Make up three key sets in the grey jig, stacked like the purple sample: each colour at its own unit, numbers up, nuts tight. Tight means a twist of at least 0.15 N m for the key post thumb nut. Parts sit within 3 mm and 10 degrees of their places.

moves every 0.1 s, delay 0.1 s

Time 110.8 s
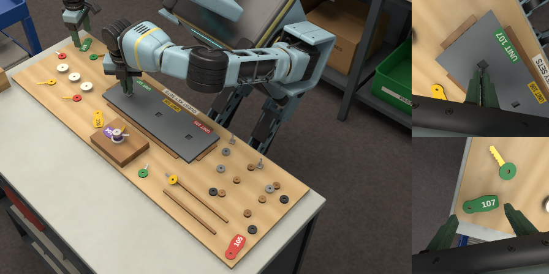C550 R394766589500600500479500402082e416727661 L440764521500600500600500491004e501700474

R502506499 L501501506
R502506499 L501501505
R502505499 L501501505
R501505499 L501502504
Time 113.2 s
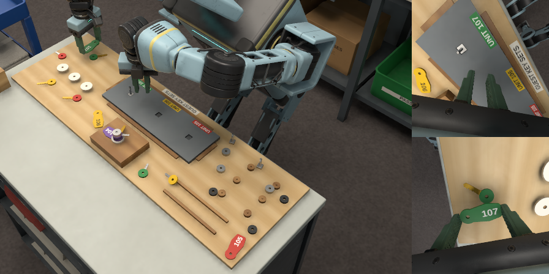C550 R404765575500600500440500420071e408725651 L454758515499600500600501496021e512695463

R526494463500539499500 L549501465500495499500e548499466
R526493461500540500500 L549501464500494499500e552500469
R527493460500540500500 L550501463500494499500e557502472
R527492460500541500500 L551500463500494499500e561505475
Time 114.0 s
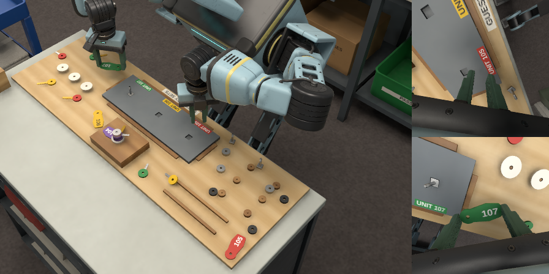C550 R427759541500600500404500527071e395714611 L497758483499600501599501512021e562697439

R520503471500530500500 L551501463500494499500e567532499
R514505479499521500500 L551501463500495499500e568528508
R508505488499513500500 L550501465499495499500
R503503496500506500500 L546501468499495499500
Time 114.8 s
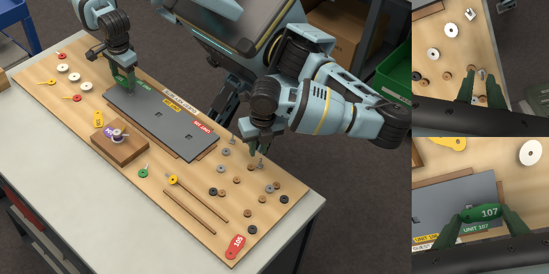C550 R437760528500600500428500570071e397710593 L536760455499600501596501527021e612719446

hold
hold
hold
hold
R501502500 L500502499
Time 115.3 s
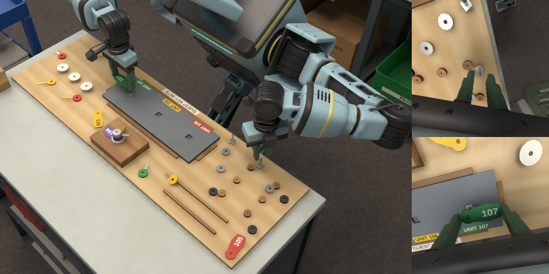C550 R437760528500600500428500569071e397710593 L537761454500600501596500528021e613721447

R502503501499500499500 L499504499
R502504501 L499505499
R501505500 L500505499
R501506499 L500505499
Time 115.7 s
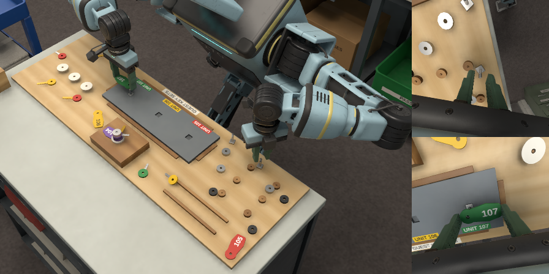C550 R437762528500600499428501569071e396711594 L537763454500600501596500528021e613721447

R501505500 L500505499
R500505500 L500505500
R499505500 L500505500
R500505500 L500505500
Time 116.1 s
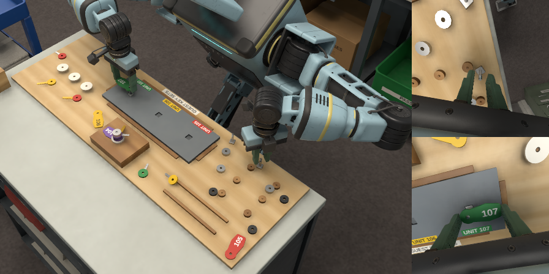C550 R438764528501600499428501569071e396712593 L537765454500600501596500528021e614722447

R500505500 L500505500
R500506500 L500505500
R500506500 L500505500
R500505500
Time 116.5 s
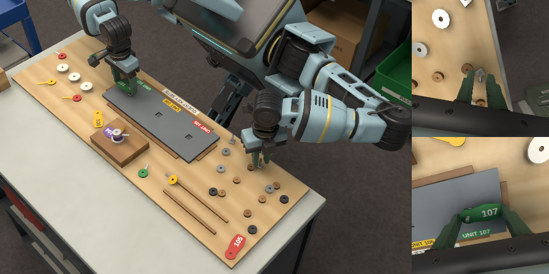C550 R437766528500600500428501569071e396713593 L537767454500600501596500528021e614722447

R500505500
R500505500
R500505500
R500505500
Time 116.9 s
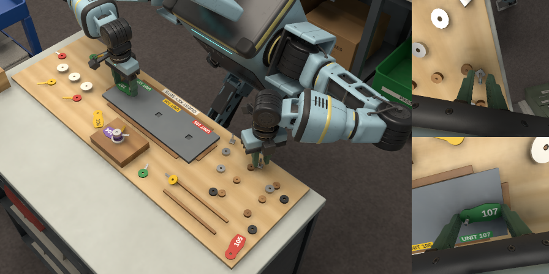C550 R437769528501600499428501569071e396715593 L537768454500600501596500528021e614723447

R500505500
R500504500
hold
hold
R500500500
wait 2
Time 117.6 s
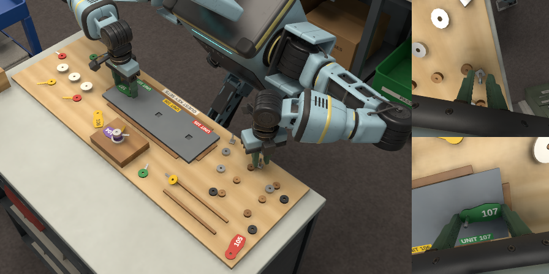C550 R437770528501600499428501569071e396715593 L537768454500600501596500528021e614723447

hold
R500500500500500500510 L500500500500501500478
R500500500500500500508
L500500500500500500500
hold
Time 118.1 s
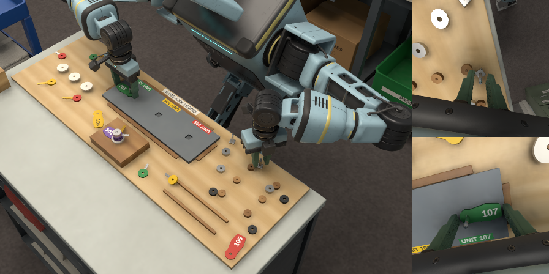C550 R437770528500600499428501569079e396715593 L537768454500600501596500527021e614723447

hold
hold
hold
hold
R500498500 L499498500
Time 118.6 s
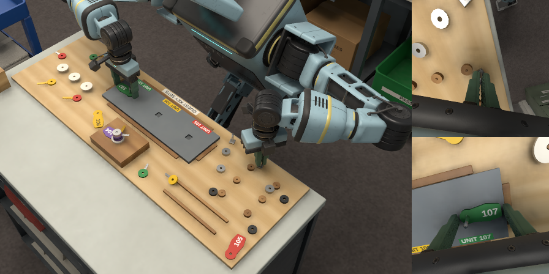C550 R437770528500600499428501569079e396715593 L537768454500600501596500527005e614723447

R500491500 L498489500
R499483501 L493482503500501500500
R495476502500496500500 L476485511500504500500
R487476505500490500500 L458491518500507500500
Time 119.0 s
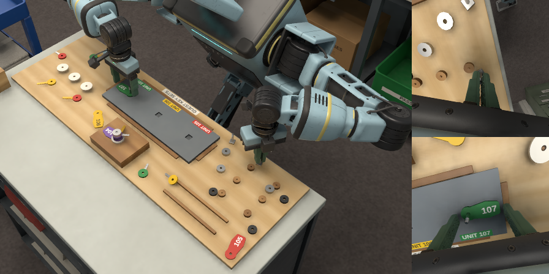C550 R437766528500600499428501569079e396714593 L536764454500600501596500527005e612721446

R473486510500480500500 L447495523500508500500e441473478
R460496515500471500500 L444498525500508500500
R453501518500465500500 L443498526500509501500
R451502518500462500500e499510533 L443499526500509501500
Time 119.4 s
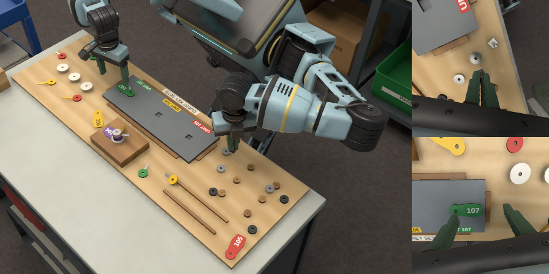C550 R426759532500600499411500546079e395714602 L515761463501600500599499516005e588710437

R450503518500461500500e501507530 L447500524500508501500
R451504518500462500500 L453502520500507501500
R457505516500467500500 L466506514500506501500
R465505513500473501500 L480509508
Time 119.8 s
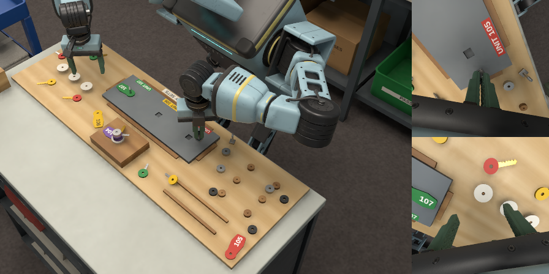C550 R405761540501600500400501491079e395718616 L492761474500600500600500503005e560705436

R476506509500480501500 L492507503
R486507505500488500500 L498502501
R493505502499495500500 L500500500500501500500
hold
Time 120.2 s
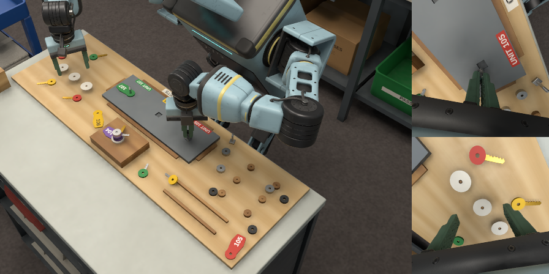C550 R393763544501600500408501462079e396721620 L487764476500600500600500501005e554706437

hold
hold
hold
R500501500500499500469
R500503500 L500500502e500496501
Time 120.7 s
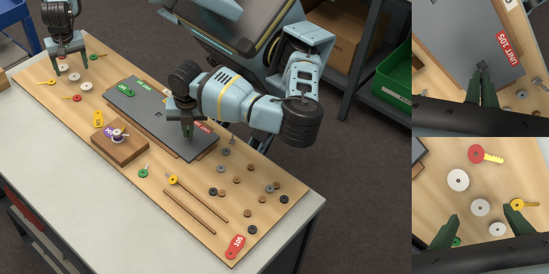C550 R393764544500600499408500460079e396721621 L487764476500600500600500500005e554706437

R500504500 L500501504
R500505500 L500501505
R500505500 L501502505501500500500
R500505500 L501502504
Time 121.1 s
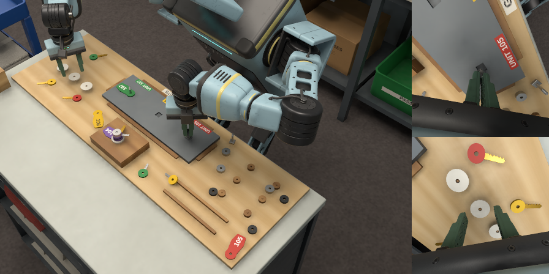C550 R393766544500600499408500460048e396722621 L487764478500600500600500500005e553705437

R500505499 L501502504
R500505499 L500503503
R500505500 L499504501
R500506500 L500505500
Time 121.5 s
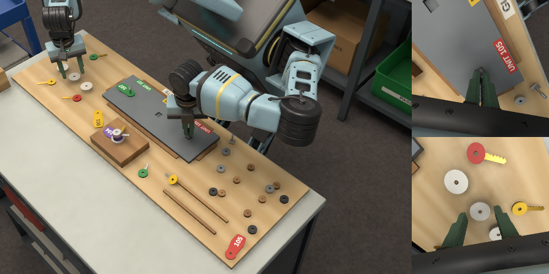C550 R393768544500600499408500460048e396723621 L487765479500600501600500500005e553706437

R500506500 L500504500
R500505500 L500503500
R500504500 L500501500
hold
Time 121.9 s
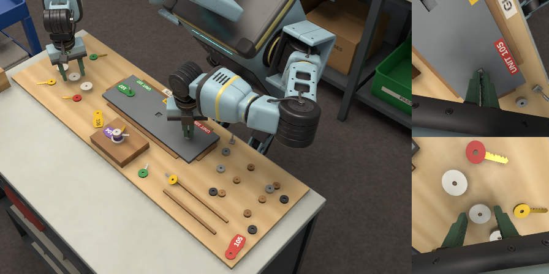C550 R393770544500600499408500460048e396724621 L487767479500600501600500500005e553707437

R500501500
hold
hold
R500500500500500500480 L500500500500500500517
hold
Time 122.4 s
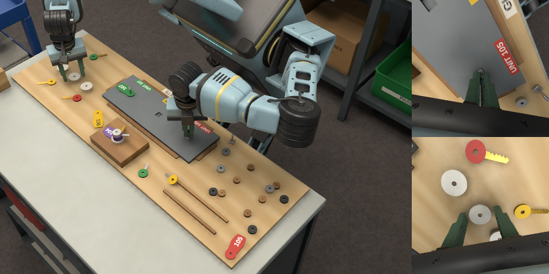C550 R393771544500600499408500460048e396724621 L487767479500600501600500500005e553707437

hold
hold
R501498500 L500498500
R503490499500500500491 L500490500
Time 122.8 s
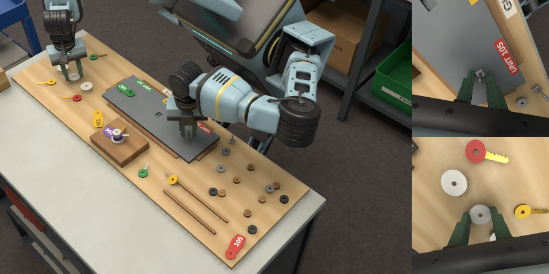C550 R393771544500600499408500460034e396724621 L487767479500600501600500500022e553707437

R509483497e499490496 L503483500500499500500
R524483490 L515481499500495500500
R539486484501500500500 L529484497500489500500
R549488479 L543491495500484500500e544495498
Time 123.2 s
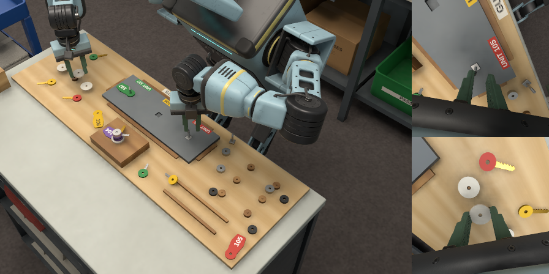C550 R400765541500600499408500460034e395721619 L491760479500600501600500505022e556704437

R553489477 L551497495499481500500
R555489477500500500500 L550500496500481500500
R554490478e502488460 L542503497500484499500
R549494479500500500500e504488461 L530506498500489499500
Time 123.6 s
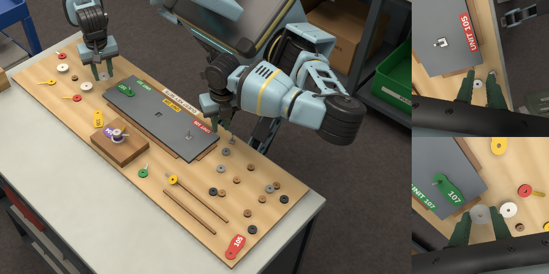C550 R423760531500600500408500460034e395717604 L512758477499600501595501532022e577705437

R542499482e506490464 L518508498500493499500
R531504487 L508506499
R520506492
R509505496 L499500500500500500500
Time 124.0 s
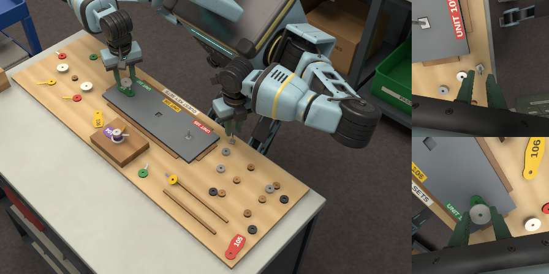C550 R440759524500600500408500460034e397713589 L519761476500600501592500540022e586708438

R502502499
L500500500
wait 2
R500502499 L500502500
R500504499 L500504500
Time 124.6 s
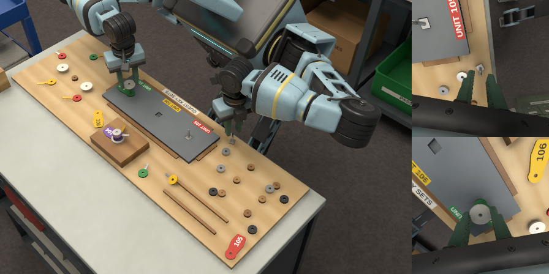C550 R441760524500600500408500460034e397713587 L519761477500600501592500540022e586708438

R500505499 L500505500
R500505500 L500505500
R500506500 L500506500
R500506500 L500506500
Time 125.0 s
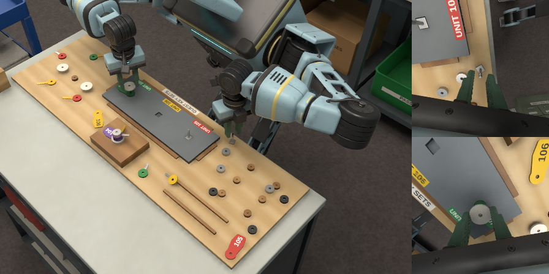C550 R441762523500600500408500460034e397714587 L519763476500600501592500540022e586709437

R500505500 L500505500
R500504500 L500504500
R500505500 L500505500
R500505500 L500505500
